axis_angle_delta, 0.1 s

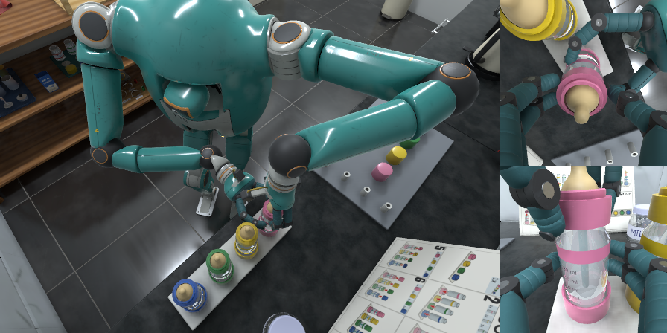R 372 250 882, 58 81 -8, 82 -58 0, 46, tips 0 -31 145, 12 32 146, -12 32 147. L 375 255 936, 1 -1 -100, -92 -40 0, 53, tips 0 35 146, 12 -34 147, -12 -35 147. Base. Camera 624 222 1536, -51 -6 -86, -17 99 3

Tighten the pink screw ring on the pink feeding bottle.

right position: 0.0 0.0 0.0; gripper: 3.1; thumb: 0.0 3.2 -1.3; index: 0.0 -2.8 -0.8; middle: 0.0 -2.8 -0.8
left position: 0.0 -0.1 0.0; rotation: 0.00 0.02 1.00 28.5; gripper: 5.3; thumb: 0.0 0.0 0.0; index: 0.0 0.0 0.0; middle: 0.0 0.0 0.0
base: 0.0 0.0 0.0
